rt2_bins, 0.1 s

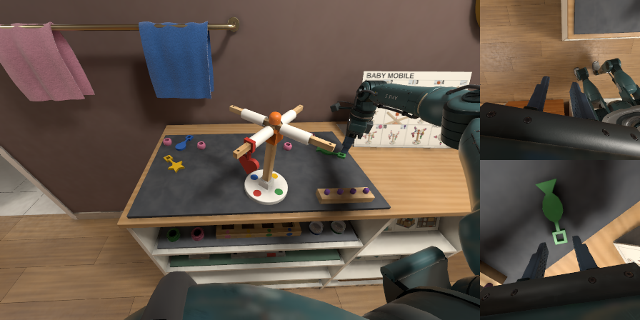R 517 -572 901, 0 1 -100, 71 -70 -1, 42. L 404 292 1158, 8 -4 -100, -50 -86 0, 36. Base. Head -17 41. Camera 110 -25 1318, 72 -23 -66, -30 -95 0

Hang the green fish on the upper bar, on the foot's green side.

0 128 128 120 128 128 128 157 128 128 128 128 128 128 172 128 128 128 128 128
